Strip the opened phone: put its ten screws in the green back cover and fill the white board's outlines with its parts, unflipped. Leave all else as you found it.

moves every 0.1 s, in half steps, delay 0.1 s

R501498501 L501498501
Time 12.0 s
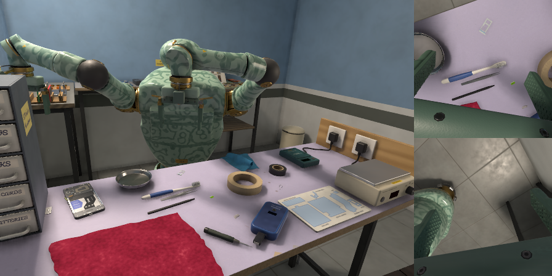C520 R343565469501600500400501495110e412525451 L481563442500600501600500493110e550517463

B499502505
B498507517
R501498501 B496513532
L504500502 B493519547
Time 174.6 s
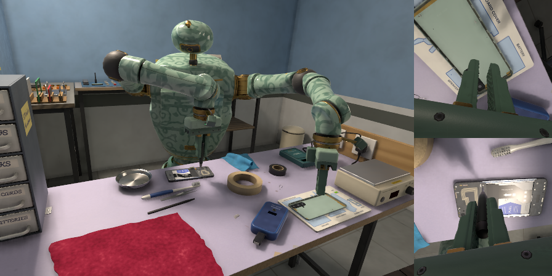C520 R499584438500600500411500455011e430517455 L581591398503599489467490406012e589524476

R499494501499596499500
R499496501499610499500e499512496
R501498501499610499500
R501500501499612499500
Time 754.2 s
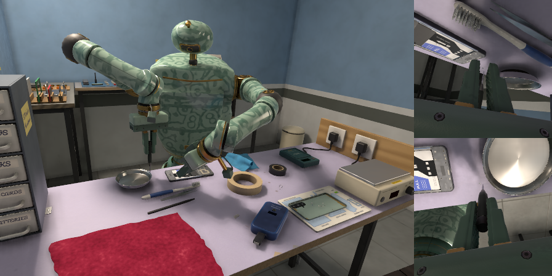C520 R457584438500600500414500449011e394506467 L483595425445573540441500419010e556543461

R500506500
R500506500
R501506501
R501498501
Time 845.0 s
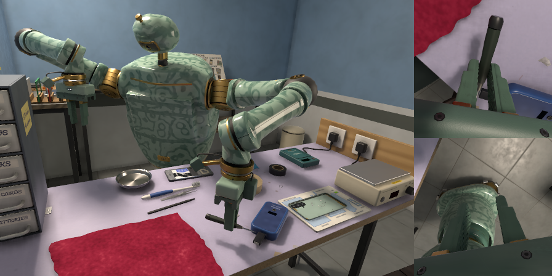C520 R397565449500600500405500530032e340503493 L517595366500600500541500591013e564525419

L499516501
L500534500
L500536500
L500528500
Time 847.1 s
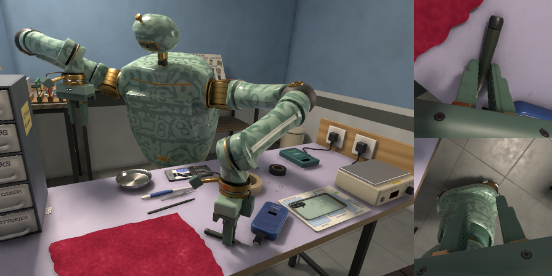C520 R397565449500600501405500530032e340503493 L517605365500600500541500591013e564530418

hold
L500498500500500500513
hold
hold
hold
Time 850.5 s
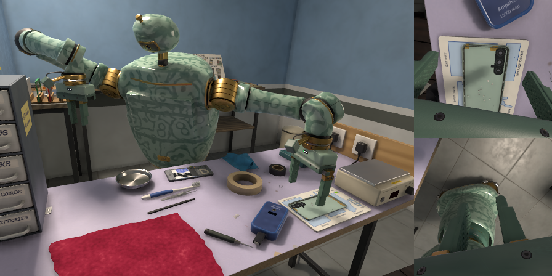C520 R397565449500600501405500530032e340503493 L571587394499600499469500595104e594547460

L564496534501476499500
L544496525501482499500
L523496514e504494516
hold
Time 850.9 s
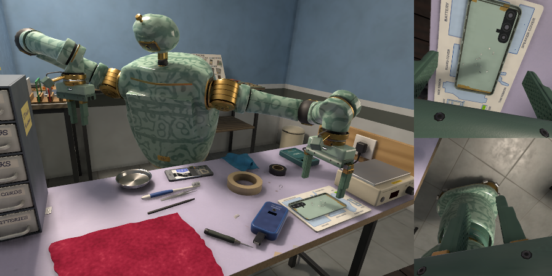C520 R397565449500600501405500530032e340503493 L583587400499600500454500589104e596551469

hold
hold
hold
L501520501500500500494
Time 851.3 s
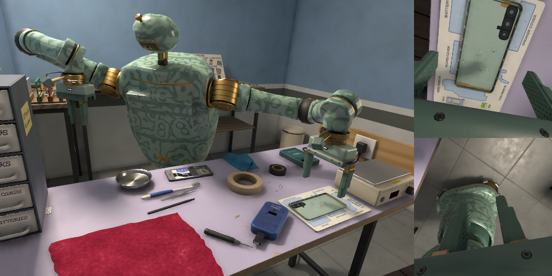C520 R397565449500600501405500530032e340503493 L584586400500600500454500589104e596550470

L504542502
L504556502500502500500
L503560503
L500552503e497522506
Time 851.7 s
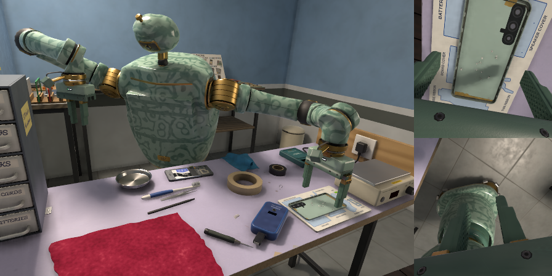C520 R397565449500600501405500530032e340503493 L584596401500600501455499589098e596551471

L500536500499502501500e497520503
L500516500e500506506
hold
hold
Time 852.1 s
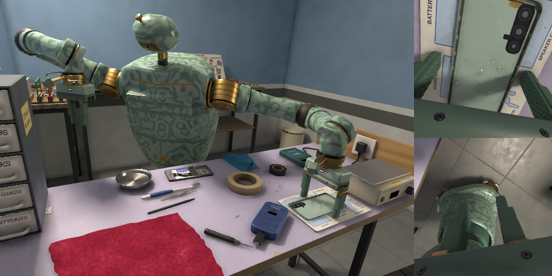C520 R397565449500600501405500530032e340503493 L584603401499600500456500590098e596554472

hold
L500500500
L500504500
L500506500
L501508501
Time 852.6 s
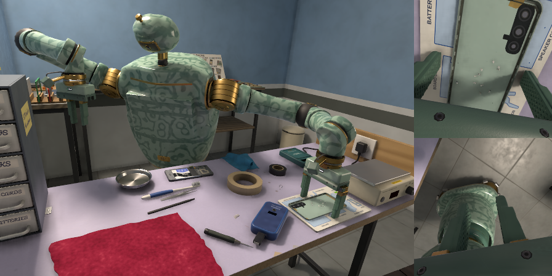C520 R397565449500600500405500530032e340503493 L584603401499600500456500590098e596554472

L501498501
hold
L500500500
hold
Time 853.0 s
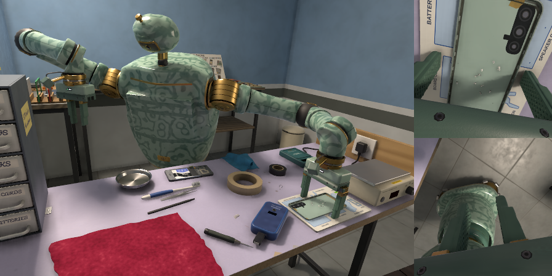C520 R397565449500600501405500530032e340503493 L584603401499600500456499590098e596554472

hold
hold
L500498500
hold
hold
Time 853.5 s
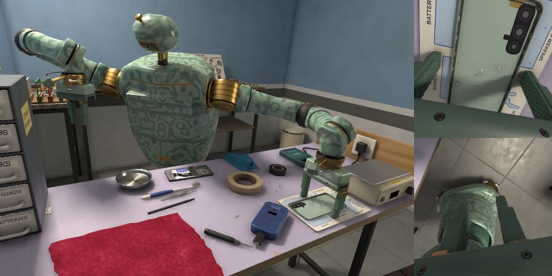C520 R397565449500600501405500530032e340503493 L584603401499600500456500590098e596554472

L500498503499500499497
hold
hold
L500498500501500501497
hold
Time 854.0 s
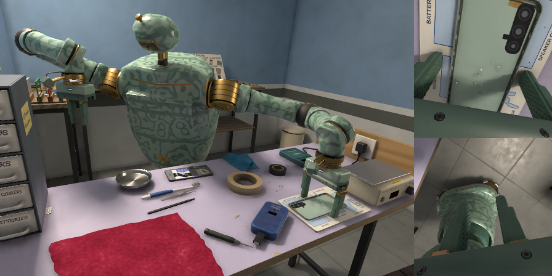C520 R397565449500600500405500530032e340503493 L584603401500600499456501590095e596554473

L500500500500500500497
hold
L501498501500500500497
L501498501
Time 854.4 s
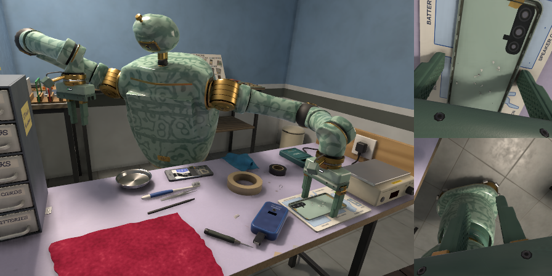C520 R397565449500600500405500530032e340503493 L584603401500600500456500590089e596554472

L500500500500500500497
hold
L499498501500500500497
hold
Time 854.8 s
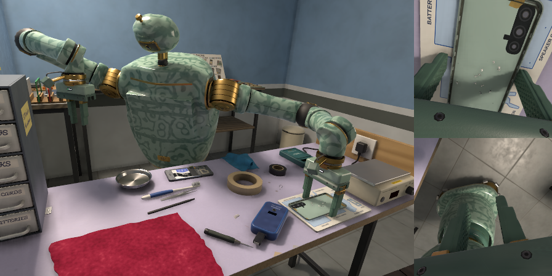C520 R397565449500600501405500530032e340503493 L584603401500600500456500590083e596554472

L501500501500500500497
hold
L501500501500500500497
hold
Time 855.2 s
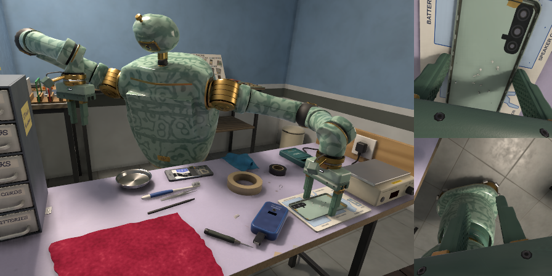C520 R397565449500600501405500530032e340503493 L584603401499600500456500590077e596554472

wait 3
L499478501
L497456500
L483444496499506499500
L466442490500514500500
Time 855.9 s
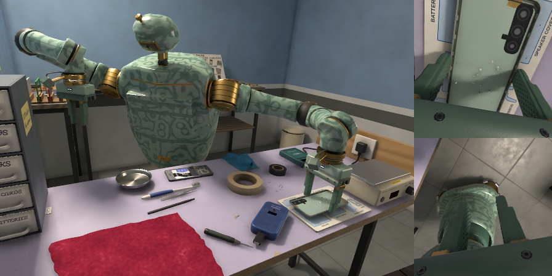C520 R397565449500600501405500530032e340503493 L584599401499600500456500590077e596552472

L447454483500522500500e496482463
L433470480500528500500e495484459
L429478478500530500500e492480456
L430480480500528500500
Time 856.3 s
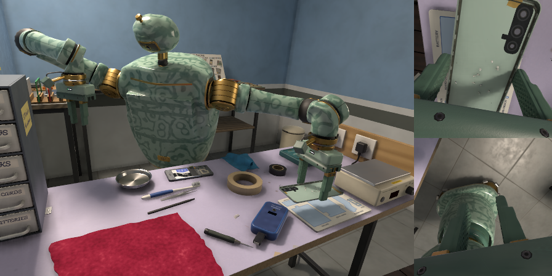C520 R397565449500600501405500530032e340503493 L573589398500600500471500596077e595548466

L437482481500526500500
L448486485500522500500
L462490488500516500500
L475492493500510503500
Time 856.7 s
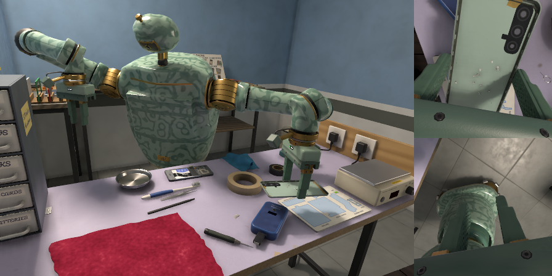C520 R397565449500600501405500530032e340503493 L560585394501600500490500599077e593543457

L489494497
L497496500500502500500
hold
L500500500
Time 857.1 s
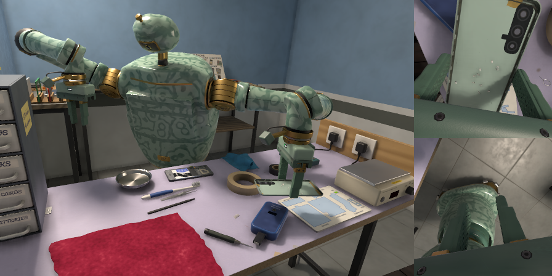C520 R397565449500600501405500530032e340503493 L556584393500600500495500600077e593541454

hold
hold
B502499495
B506498487
B510497477
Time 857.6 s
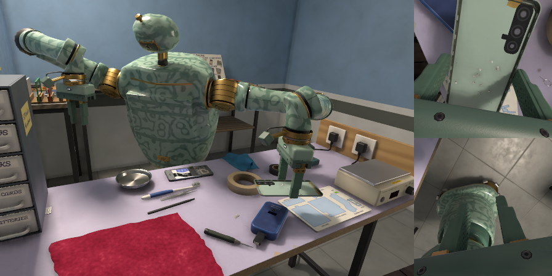C520 R397564449500600500405500531032e340503493 L556585392500600500495500600077e592541453

B513496468
B516495461
B519494455
B521494450
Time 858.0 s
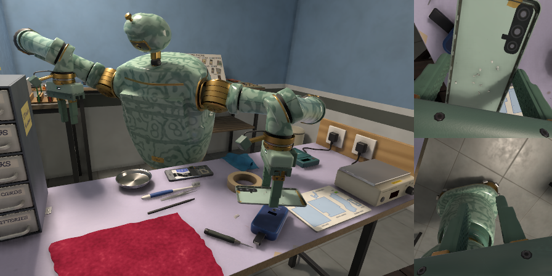C520 R386565452500600500408500539032e333503501 L539585380500600500504500600077e581541438

B522493447
B523492445
B523492445
B522493446
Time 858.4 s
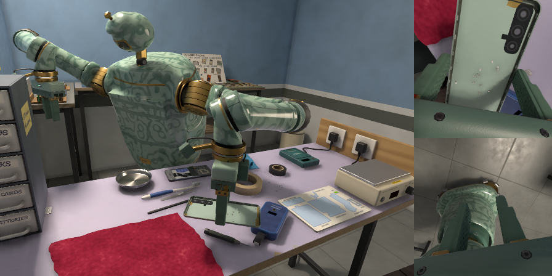C520 R368565459500600500415500553032e324503515 L508585364500600501520499598077e558541414

B521493450
B519494455
B516495462
B513496470
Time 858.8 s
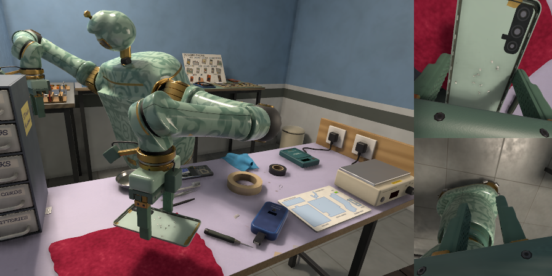C520 R352565468500600500425500566032e317503530 L475585352500600501535499594077e533541394

B509497478
B505499487
hold
hold
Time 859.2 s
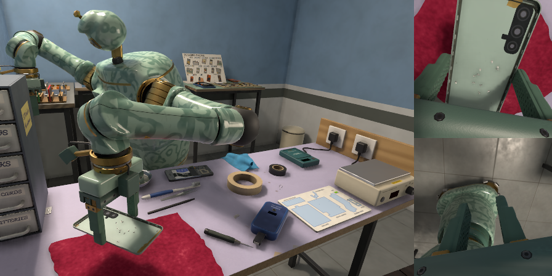C520 R345565473501600500429500571032e315503538 L460584349501600500542499591077e521541387

hold
hold
L483502491
L464506479
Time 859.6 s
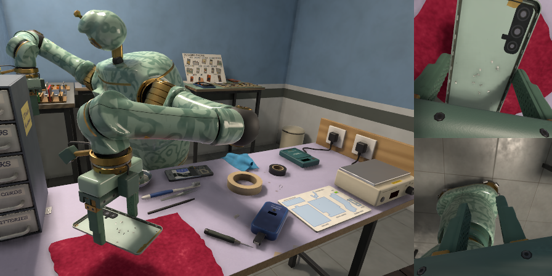C520 R345565473500600500429500571032e315503538 L460585349500600500542499591077e521541387

L446510471
L436510466
L434512463
L432512461
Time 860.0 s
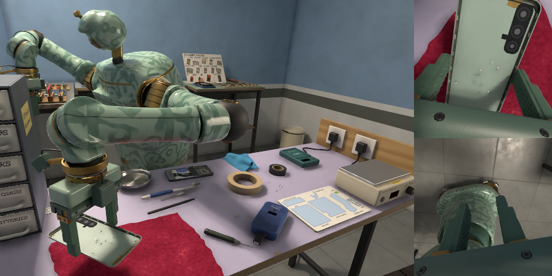C520 R345565473500600500429500571032e315503538 L449587343501600501542499591077e511536380

L431512460
L431512460
L431512460
L430512461e422488477
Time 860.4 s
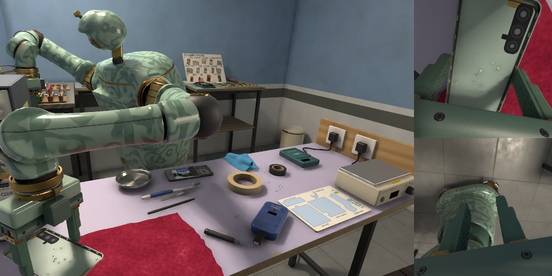C520 R345565473500600500429500571032e315503538 L434590335501600501542499591077e496532372

L432516461
L437524463
L449534471
L466540480
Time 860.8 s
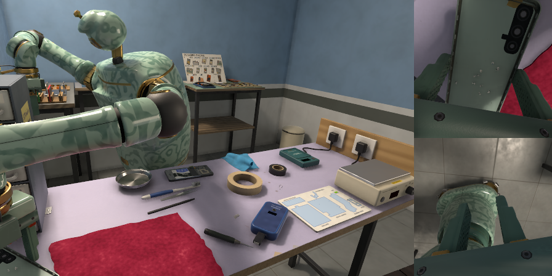C520 R345565473500600500429500571032e315503538 L419595326501600501541499591077e478532368

L481536488
L489528494
L496514498
L500502500499500501500
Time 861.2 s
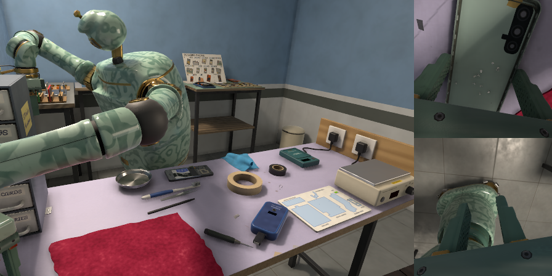C520 R345565473500600500429500571032e315503538 L414603324501600501542499591077e471535367

hold
hold
L500500500
L500502500
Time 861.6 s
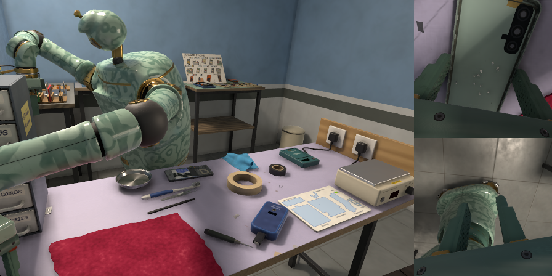C520 R345565473500600500429500571032e315503538 L414603323500600500542500591077e471536367

L500506500
L501508501
L501508501
L500506500
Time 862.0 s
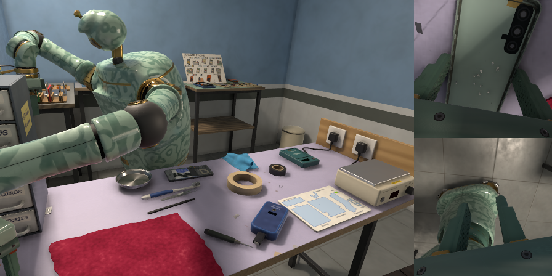C520 R345565473500600500429500571032e315503538 L414604323500600500542500591077e471537367

L501498501
L501498501
hold
hold
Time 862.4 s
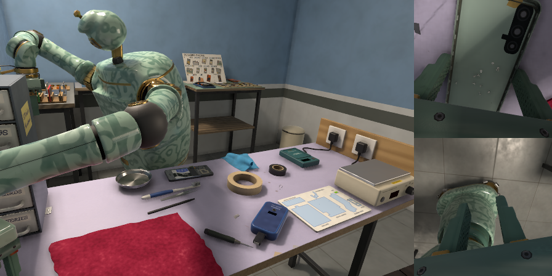C520 R345565473500600500429500571032e315503538 L414605323500600500542500591077e471537367

hold
hold
L500498500500500500513
hold
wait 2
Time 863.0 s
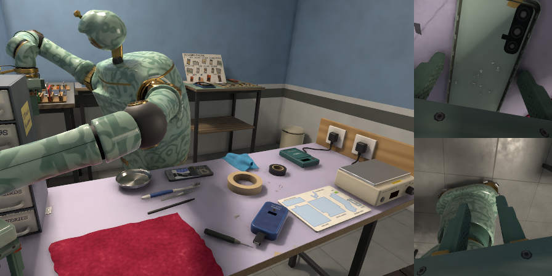C520 R345565473500600500429500571032e315503538 L414605323500600500542500591090e471537367

hold
hold
L501480501
L501460501
L501444501
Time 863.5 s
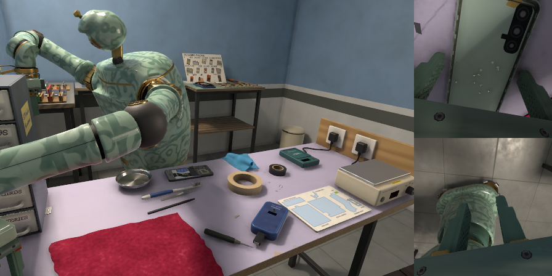C520 R345565473500600500429500571032e315503538 L414603323500600500542500591090e471536367

L501442501
L501452501
L500466500
L500482500
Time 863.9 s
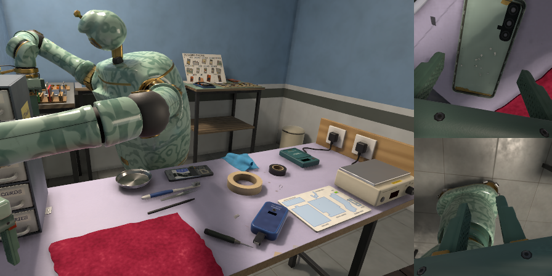C520 R345565473500600500429500571032e315503538 L414592323500600500542500591090e472531367

L501494501
L501498501
hold
L503498503500498500460
L519496515500490500460
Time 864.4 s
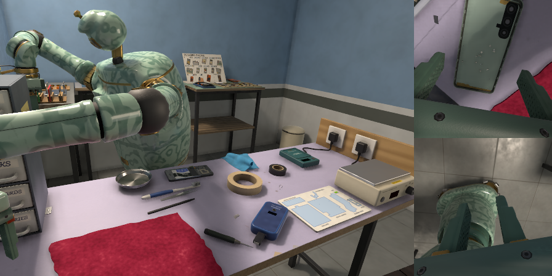C520 R345565473500600500429500571032e315503538 L414590323500600500542500591090e471530367

L540492532500482500460
L557490545501474501479
L568490554501468501500
L572488559500464500500
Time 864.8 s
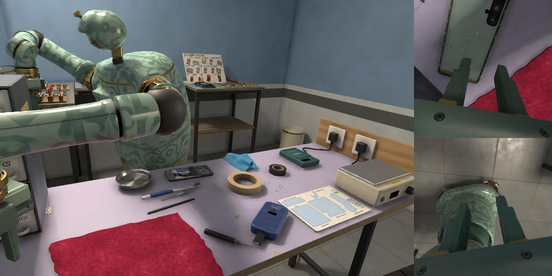C520 R345565473500600500429500571032e315503538 L421589329500600500530500595030e483530369

L572488559500464500500
L571488557503466500500
L567490555503468500500
L552492542501474499500
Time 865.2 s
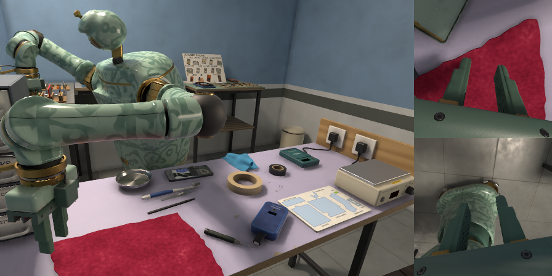C520 R345565473500600500429500571032e315503538 L437586341499600500504500600030e502533375

L537494529501482499500
L519496515
hold
hold
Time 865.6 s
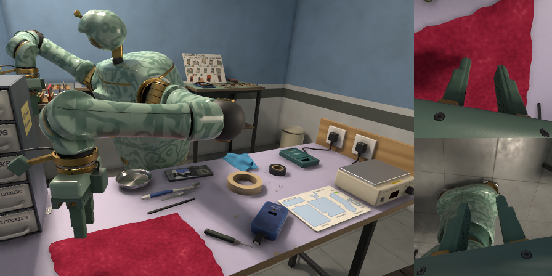C520 R345565473500600500429500571032e315503538 L445585348500600500490500599030e511536379

hold
B498499504
B491497515
B482494530
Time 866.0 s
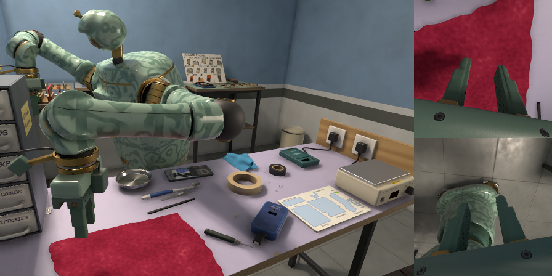C520 R345565473500600500429500571032e315503537 L446585348500600500490500599030e511536380

L504496504 B474490544
B467487556
B462485565
B460484569
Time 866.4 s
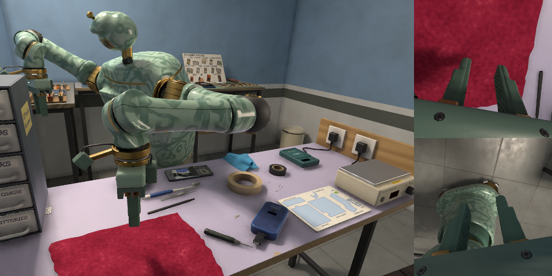C520 R356565470500600501421500561032e317503531 L471585359500600500477500597030e532536399

B460484569
B462484566
B466486558
B472489547
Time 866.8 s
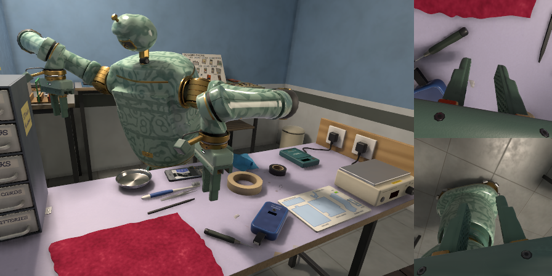C520 R373565469500600501410500543032e323503520 L509585384500600500458500591030e560536436

B480493534
B489496519
hold
hold
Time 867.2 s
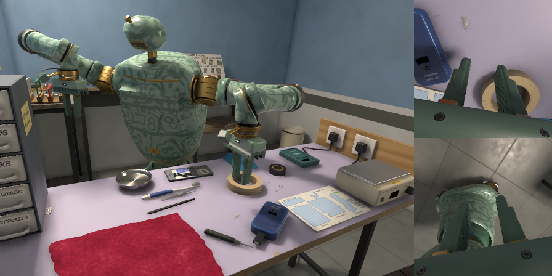C520 R382564470500600500406500533032e327503515 L527585401499600500448500585030e572536458

hold
hold
hold
hold
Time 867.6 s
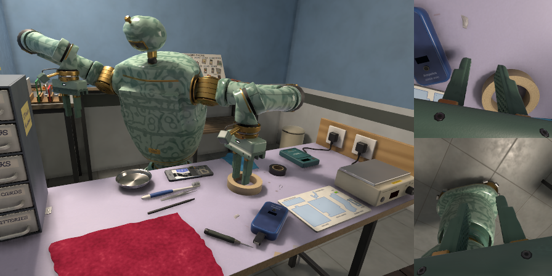C520 R382565470500600501406500533032e327503515 L526585401500600500448500585030e572536457

L476500497
L448500493
L425502489
L414502486
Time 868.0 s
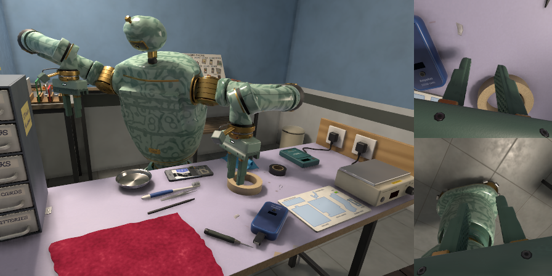C520 R382565470500600500406500533032e327503515 L521585400500600500448500585030e570534454

L409502486499498501500
L407504487
L407504487
L407502487
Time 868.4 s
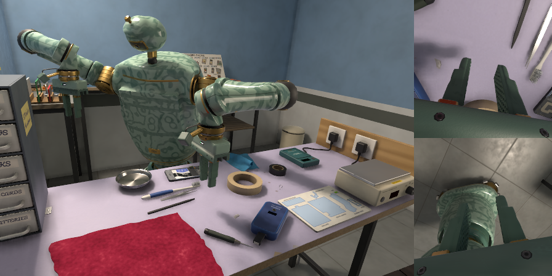C520 R382565470500600500406500533032e327503515 L501586397500600500447500585030e559531442

L410502487500498500500
L416502488
L434502490e448492469
L455502495
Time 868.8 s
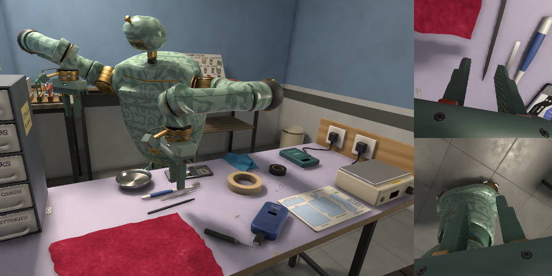C520 R382565470500600501406500533032e327503515 L482587394501600500446500584030e544530431

L479498498
L494498500
hold
hold
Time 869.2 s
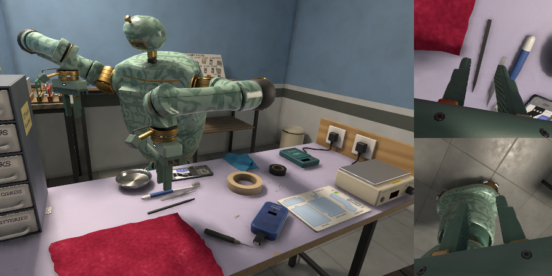C520 R382565470500600501406500533032e327503515 L476587394500600500446500584030e539529428

L518516511
L534536523
L544552528499498501500
L543560529
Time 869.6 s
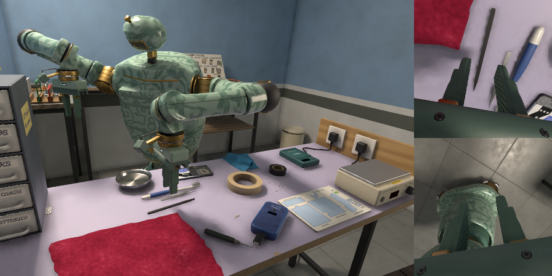C520 R382565470500600501406500533032e327503515 L480593397500600500446500584030e543531430

L529554520
L514542509
L504522504
L501506501
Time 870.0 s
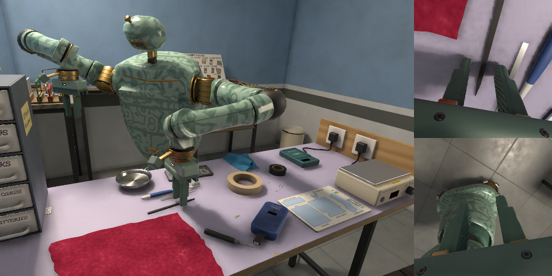C520 R382565470500600501406500533032e327503515 L486604400500600500446500584030e550537434

hold
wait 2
L499502501
L499504501
L501506501
